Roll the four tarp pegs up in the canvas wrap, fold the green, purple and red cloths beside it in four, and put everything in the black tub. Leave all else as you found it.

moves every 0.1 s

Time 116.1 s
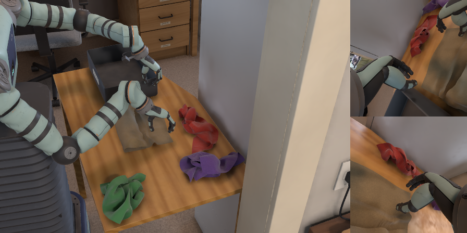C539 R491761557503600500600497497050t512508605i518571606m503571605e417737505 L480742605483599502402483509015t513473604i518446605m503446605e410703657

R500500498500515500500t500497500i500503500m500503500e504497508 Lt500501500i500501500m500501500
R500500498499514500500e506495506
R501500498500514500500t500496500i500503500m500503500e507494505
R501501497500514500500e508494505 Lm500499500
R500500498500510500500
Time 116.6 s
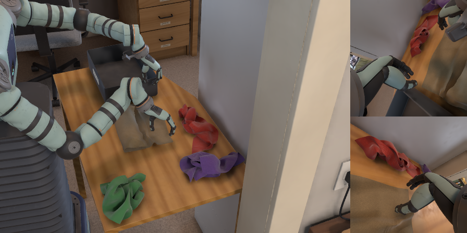C539 R492762556502600499595498470059t512504605i518575606m503575605e419735508 L480742605483599502402483509014t513474604i518447605m503447605e410703657

R500499499500505500500
hold
hold
R497501500500502500500e503497499
R495504500500505500500e503497500
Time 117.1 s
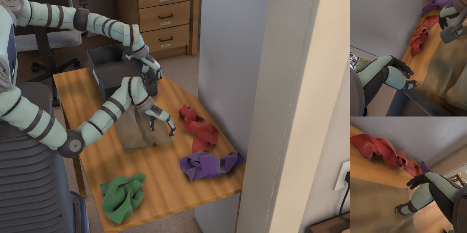C539 R492762556502600499593498464060t512503605i518575606m503575605e420735509 L480742605483599502402483509015t513474604i518447605m503447605e410702657

R496506499500506500500e502498501
R496506500500506500500e502499503
R497505500500506500500
R498505500500506500500
R498504500
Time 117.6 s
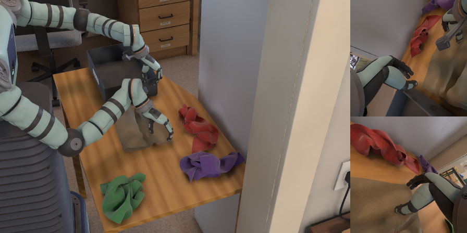C539 R491766556502600499589498454060t512503605i518575606m503575605e420735511 L480742605483599502402483509015t513474604i518447605m503447605e410703657

R499504500
R499502499
hold
Rm501500500
Rt500502500i500499500m501499500
Rt500507500i500497500m500498500
Rt501516500i499491500m500495500
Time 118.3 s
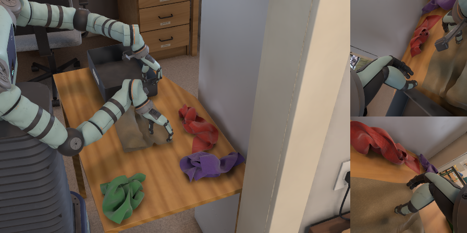C539 R490767556502600499588498453059t512503604i518574606m504575605e419735511 L480742605483599502402483509015t513474604i518447605m503447605e410703657

Rt501522498i499488499m500492499
Ri500489499m500492499
Ri500493499m500492499
R499501499t500486501i501509501m500505501
Rt500481501i500512501m500507501
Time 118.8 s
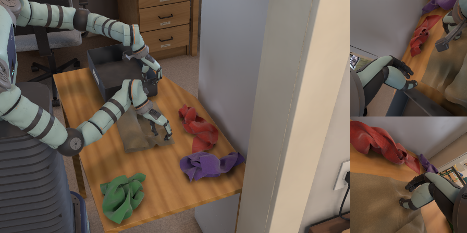C539 R490767556502600499588498453031t513520603i517563605m504566605e419735511 L480742605483599502402483509015t513474604i518447605m503447605e410703657

Rt500479501i500513500
Rt500483500i500504500m500502500
Rt500487499i500500499
R499498500t500492499i500498500
Rt500497499
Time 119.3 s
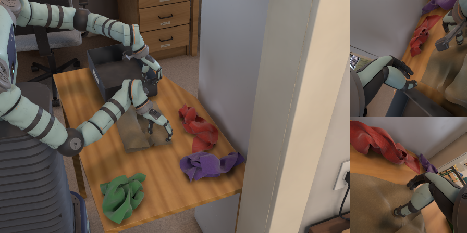C539 R490767556502600499588498453062t513498604i518573605m503572605e419735511 L480742605483599502402483509015t513474604i518447605m503447605e410703657

Rt500504500
Rt500508501
Rt500508501
hold
hold
